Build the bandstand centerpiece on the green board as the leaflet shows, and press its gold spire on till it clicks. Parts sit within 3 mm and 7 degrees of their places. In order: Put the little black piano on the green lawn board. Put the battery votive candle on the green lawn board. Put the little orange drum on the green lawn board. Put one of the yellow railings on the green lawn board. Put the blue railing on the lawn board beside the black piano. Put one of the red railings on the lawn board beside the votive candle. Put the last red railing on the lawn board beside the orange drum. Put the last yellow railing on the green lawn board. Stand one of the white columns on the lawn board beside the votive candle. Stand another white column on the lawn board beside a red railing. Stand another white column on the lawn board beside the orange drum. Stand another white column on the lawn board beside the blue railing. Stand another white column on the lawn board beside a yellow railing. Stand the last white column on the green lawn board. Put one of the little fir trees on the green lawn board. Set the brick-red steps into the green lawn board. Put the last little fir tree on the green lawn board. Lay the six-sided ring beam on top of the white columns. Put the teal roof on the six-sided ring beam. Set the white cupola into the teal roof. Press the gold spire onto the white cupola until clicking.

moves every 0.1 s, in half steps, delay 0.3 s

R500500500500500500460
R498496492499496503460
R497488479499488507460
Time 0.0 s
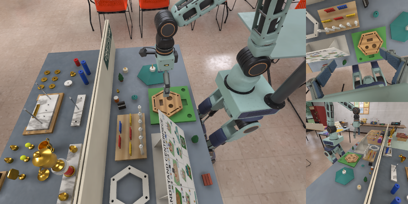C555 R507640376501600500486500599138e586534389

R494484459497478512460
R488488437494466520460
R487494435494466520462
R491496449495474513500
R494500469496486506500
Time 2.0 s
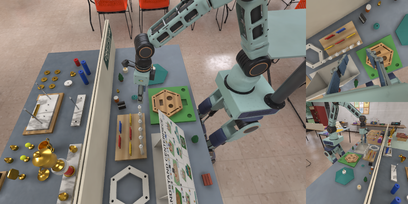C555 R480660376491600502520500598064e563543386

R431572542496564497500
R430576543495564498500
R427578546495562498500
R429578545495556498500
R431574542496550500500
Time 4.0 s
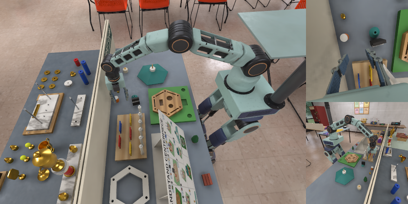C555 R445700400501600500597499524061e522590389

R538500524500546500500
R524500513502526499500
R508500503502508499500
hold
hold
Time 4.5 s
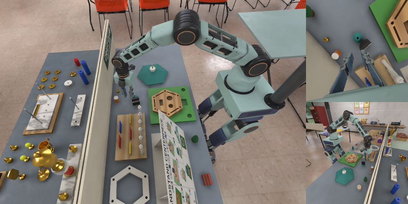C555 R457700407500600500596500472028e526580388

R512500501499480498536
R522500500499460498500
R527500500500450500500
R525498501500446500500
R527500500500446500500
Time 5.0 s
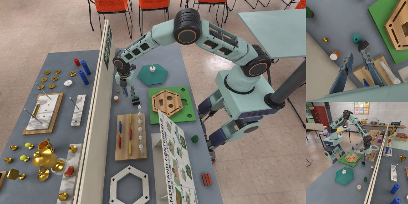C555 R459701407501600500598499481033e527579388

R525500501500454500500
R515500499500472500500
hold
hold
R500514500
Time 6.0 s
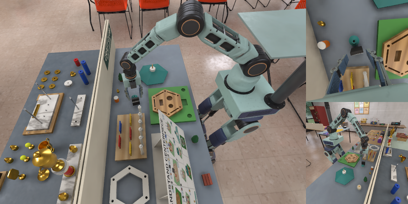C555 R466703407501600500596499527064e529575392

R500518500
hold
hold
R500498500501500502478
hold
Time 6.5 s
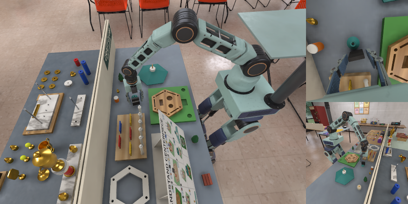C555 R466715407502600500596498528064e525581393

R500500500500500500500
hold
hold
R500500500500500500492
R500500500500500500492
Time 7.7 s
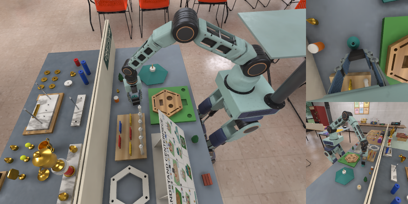C555 R466714407501600500596499528047e526581393

R556466496497444499500
R559482494497442499500
R558490492497442499500
R558496492496442497500
R559500494496442497500
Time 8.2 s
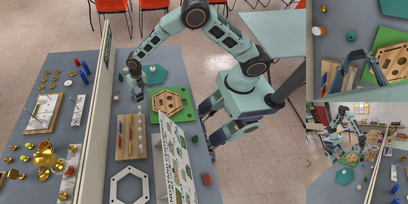C555 R475702406501600499580500560047e534568396

R559504494497444499500
R561506493497444499500
R565506493498442496500
R568508494498446496500
R556508493499458498500
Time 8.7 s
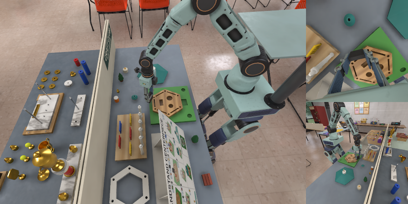C555 R491701404502600496536503593047e542560403

R542508495499472498500
R523504498499486498500
hold
hold
hold
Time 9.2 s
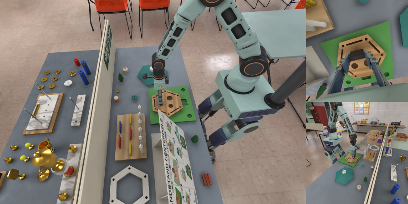C555 R507703402505600496494504600047e547556406

R500506500
R500510500
R500510500
R500506500
R497504499
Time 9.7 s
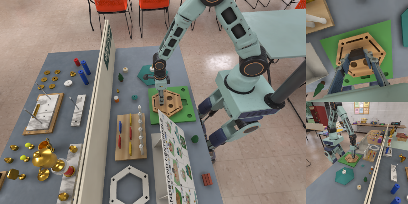C555 R508703402506600496492505600047e546556407

R496502500
R497502504501498502500
R503502505500500504500
R504504500503500507500
R505504497508500507500
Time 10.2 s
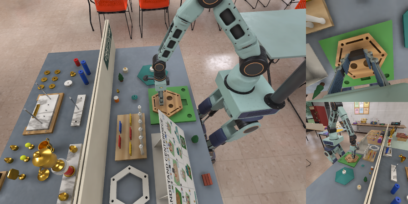C555 R507705402506600496492504600047e545557407

R503502496
hold
hold
R500508500
R500516500
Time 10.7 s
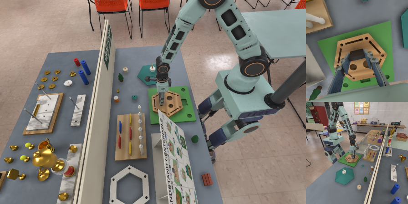C555 R508706402501600500491500600047e546556403

R500516500
R500510500502500499510
hold
R502500499500500500500
R500500500
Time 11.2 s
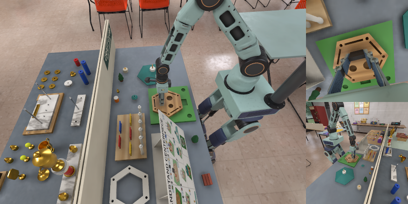C555 R508708402501600500491501600047e544558403

R500498500
R500486500
R500468500
R500454500
R495448504500500500497
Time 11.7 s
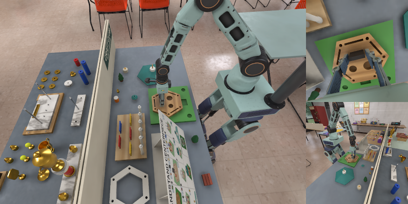C555 R508709402501600500491500600057e543558403

R477458531499502503500
R453476558500506504500e508502540
R434492580499510507500e494516552
R428500590499510512500
R425504594500512513500
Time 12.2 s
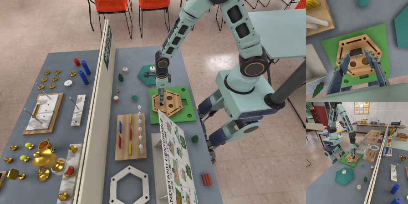C555 R506698405500600500492500600054e551552404

R424508592501512515500
R424510592501512515500
R424510592503514516500
R423510594503514516500
R424510592503514516500
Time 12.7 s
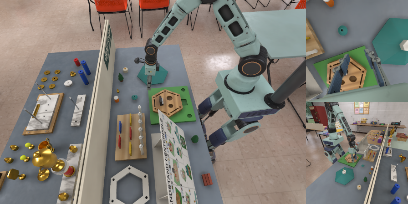C555 R489697426492600500501501600054e547559418

R425508594503514516500
R422508593503514516500
R424510592503512516500
R426510591502512514500
R428508586504510513500
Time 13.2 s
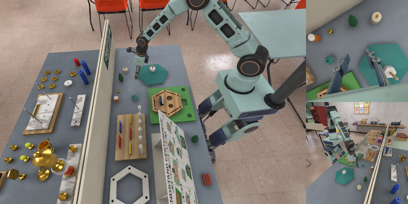C555 R466701454477597503515500599054e542571430

R436508575505508511500
R451506559503506507500
R467504538503504505500
R482502518
hold
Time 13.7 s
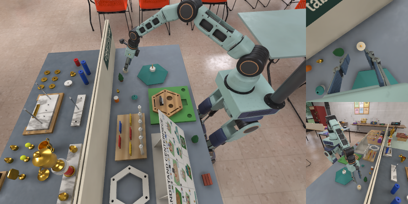C555 R447703478467594508525500597054e537590439

hold
hold
R497522499
R496544497
R497554499
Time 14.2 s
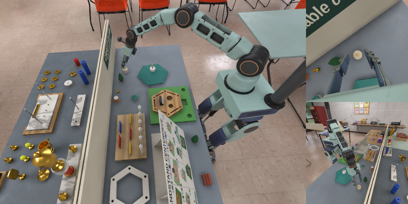C555 R442704483465593510527500596054e535596441

R499548498
R500530500
R500510500
hold
R502500499498500501477
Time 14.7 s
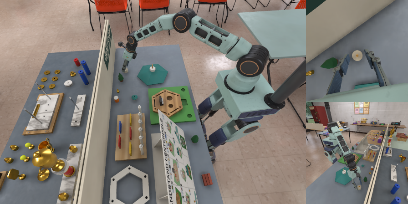C555 R442714483465593510527500596054e533603441

R500500500
R500500500500500500500
hold
hold
hold
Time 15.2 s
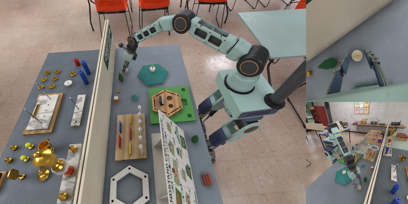C555 R442715483465593509527500596052e533604442

hold
R500500500500500500492
hold
hold
hold
hold
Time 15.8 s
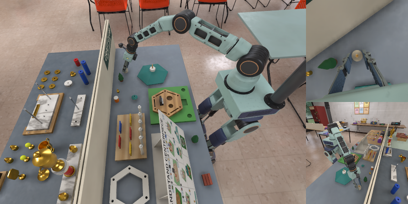C555 R442715483465593510527500596036e533604442

R500478500
R504458500
R529446504
R554452505
R558462505
R547476502
R526490503
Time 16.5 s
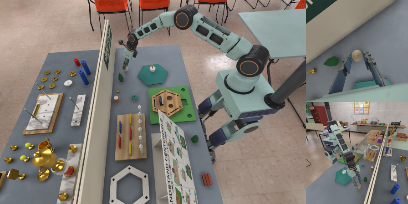C555 R444708483465593510527500596036e536596442

hold
R500502500
hold
hold
hold
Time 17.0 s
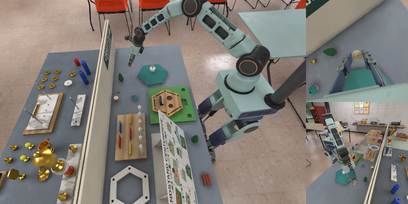C555 R454702484465593510527500596036e542585443

B500502500
B500506500
B500513500
B500520500
B499526500
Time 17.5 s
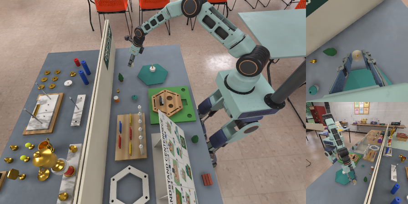C555 R454702483465593510527500596036e542585443

B499531500
B499533500
B500534500
B500532500
B499530500
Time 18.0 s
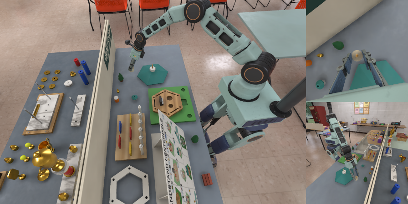C555 R456702470465593510527500596036e544585432

B499526500
B499521500
B500515501
B500508501
hold
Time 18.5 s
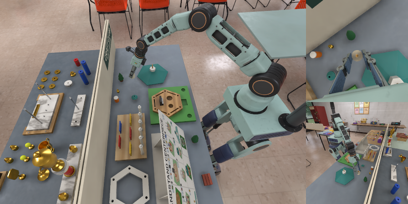C555 R459702454465593510527500596036e546585415

hold
hold
hold
hold
R515492490500496500500
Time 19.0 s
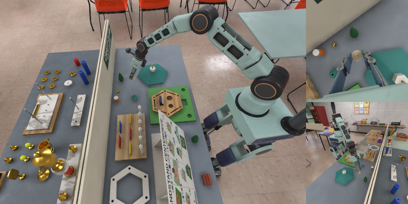C555 R459702451465593510526500596036e547585411

R536484478500490500500
R563480461498480501500
R585484446496470500500
R601486438495462498500
R608488433495456498500
R610492429493450499500
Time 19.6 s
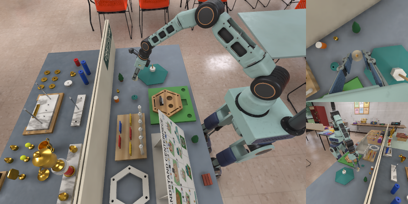C555 R467699446464593507519500598036e553578412

R610494429493450499500
R611498431492450497500
R611502431494452496500
R606514434494458496500
R594524442495464498500
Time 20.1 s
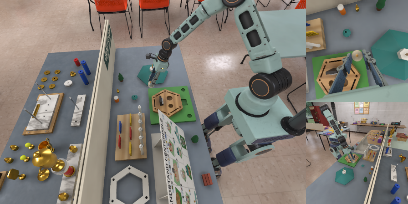C555 R495696428464593488478504598036e577566421

R563534461496474497500
R533536480497486499500
R513524489499494498500
R505508497
hold
